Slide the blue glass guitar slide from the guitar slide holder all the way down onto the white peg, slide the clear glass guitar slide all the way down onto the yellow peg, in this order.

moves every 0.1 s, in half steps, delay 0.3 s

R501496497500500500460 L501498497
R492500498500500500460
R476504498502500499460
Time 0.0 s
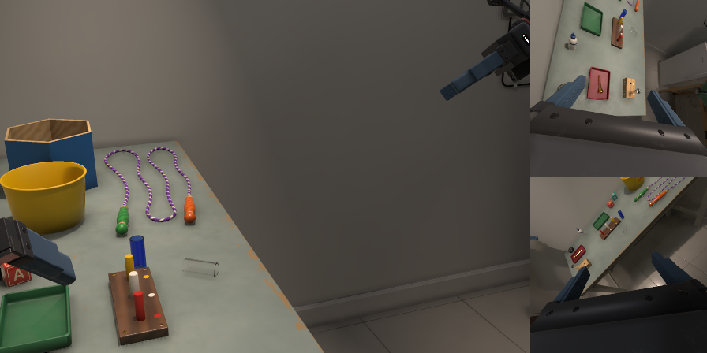C521 R573549466418557495516531594110e702611459 L453559336512566574592464518110e489594200

R452510498502500499465
R430514500504502500500
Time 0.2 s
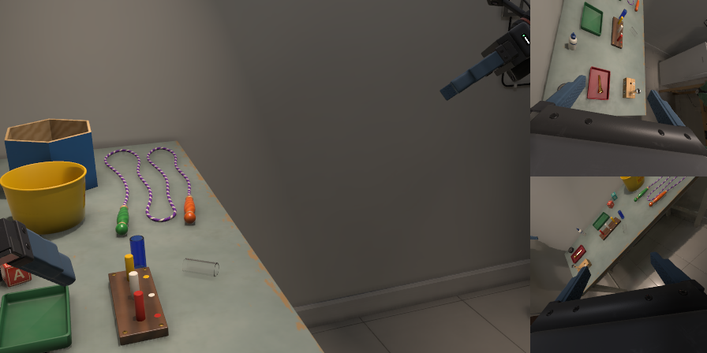C521 R572550466418557495516531594084e702611459 L452559336512566574592464518110e489594200

R415520502506502499500
R406522502506502499500e458456534
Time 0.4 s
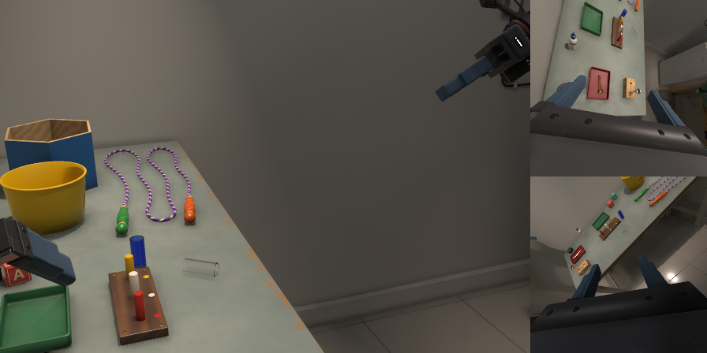C521 R569550466418558496516530594056e701610460 L452559336512566574592464518110e489594200

R402524503508502498500e441466533 L502496496
R398526500508502498500e421480528
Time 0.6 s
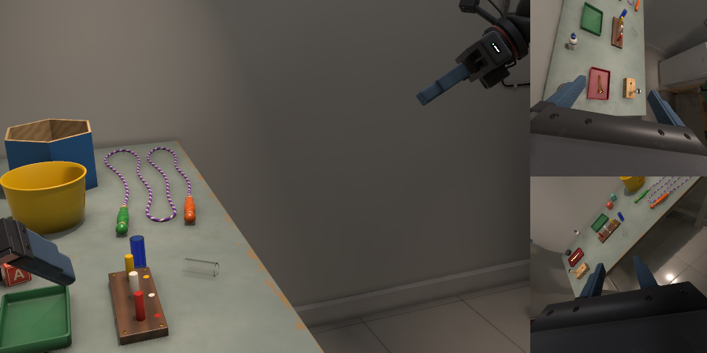C521 R561553466419558497517529594049e700606463 L452559336512566574592464518110e489594200

R401524501510504497500e407498520
R399526502510504497500
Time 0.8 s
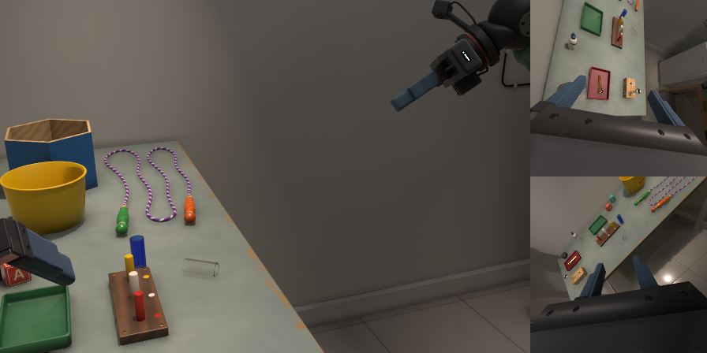C521 R550556467419559499518527595049e696601466 L452559336512566574592464518110e489594200

R399524502510502497500
R399526502510502497500
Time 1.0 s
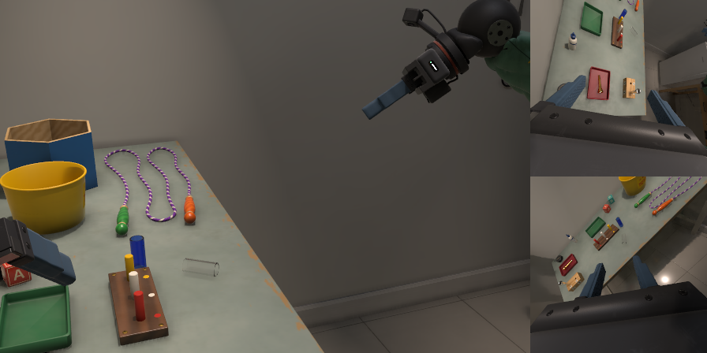C521 R539559467420560501519524595049e689598469 L453559336512566574592464518110e489593200

R399528502510502497500
R399530502511504496500
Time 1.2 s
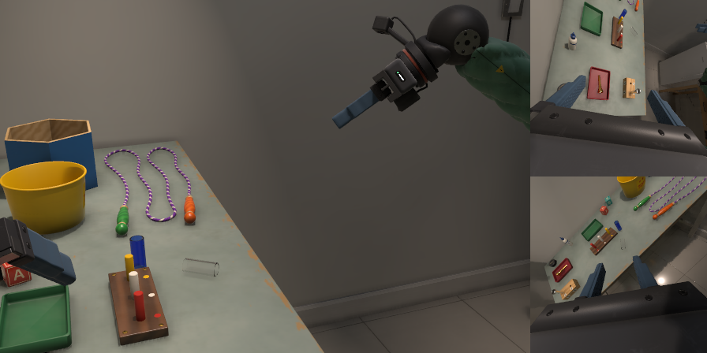C521 R525563468422562505521519596049e673599471 L452559336512566574592464518110e489593200

R403532502511504496500
R401536501509502495500
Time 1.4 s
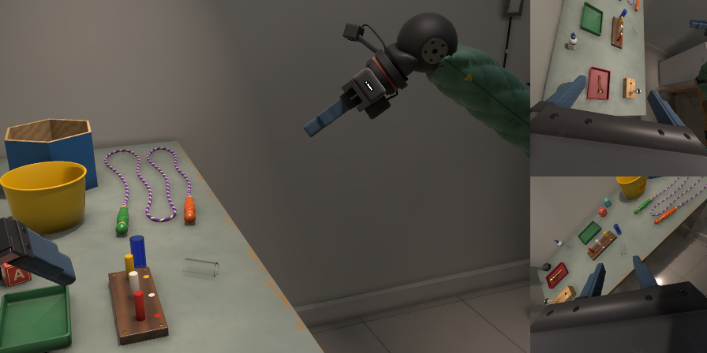C521 R517566468423563507522516596049e667600471 L452559336512566574592464518110e489593200

R402540503509502495500e394524475
R403542504509502495500
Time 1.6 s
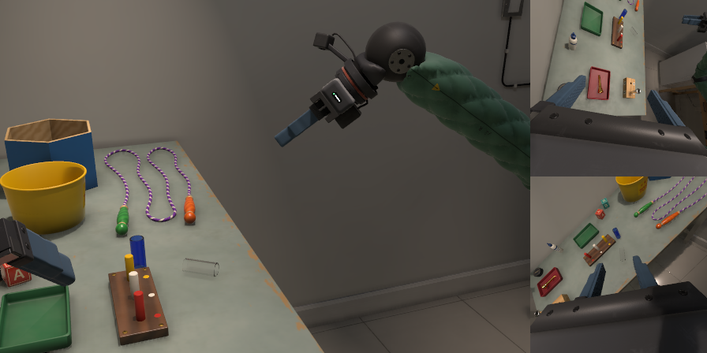C521 R506570469424564510523512597049e657602470 L452559336512566574592464518110e489593200

R407548504507502496500
R410550505507502496500
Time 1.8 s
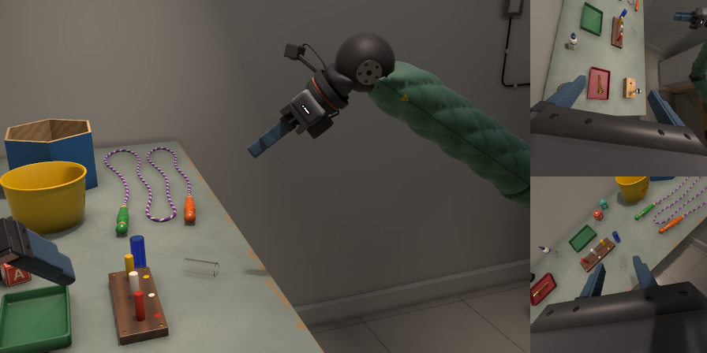C521 R496574469425565512524509597049e647604468 L452559336512566574592464518110e489593200

R417556505508502498500
R424560506506502499500
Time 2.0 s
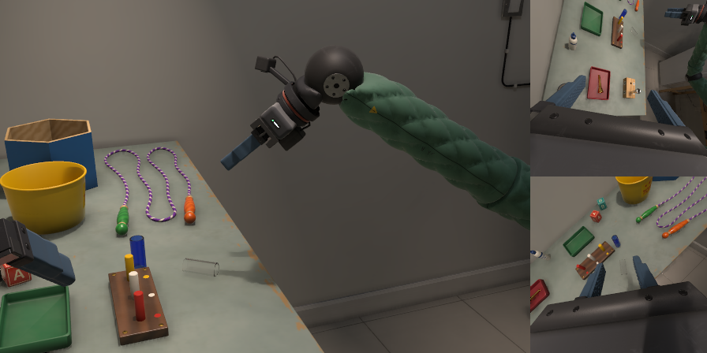C521 R485579470427567515524506597049e637606465 L452559336512566574592464518110e489593200

R438560505503502498500
R454552504
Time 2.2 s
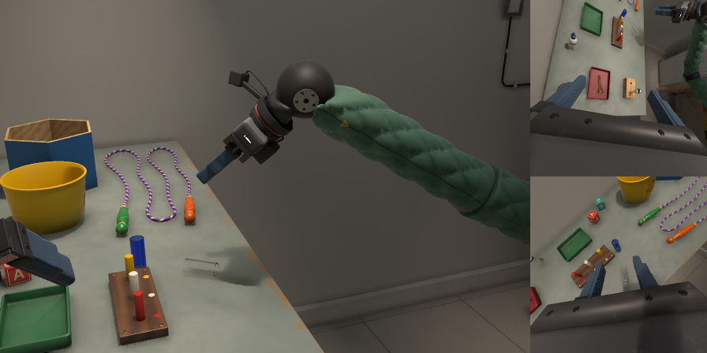C521 R476585470428567516525503597049e629607463 L452559336512566574592464518110e489593200

R472540503
R485528502503500501500
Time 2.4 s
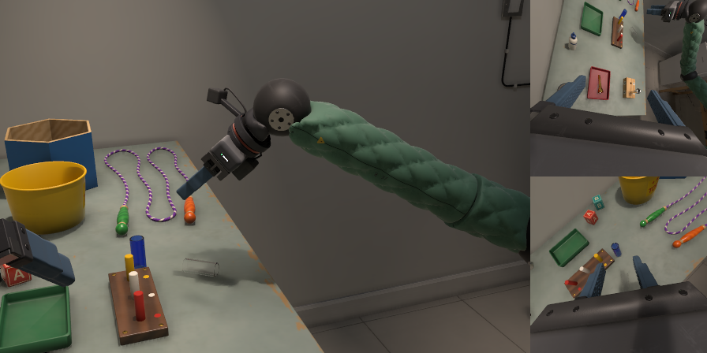C521 R468592471429568518526501597049e623608460 L452559336512566574592464518110e489593200

R494512501
R497502499500500500500
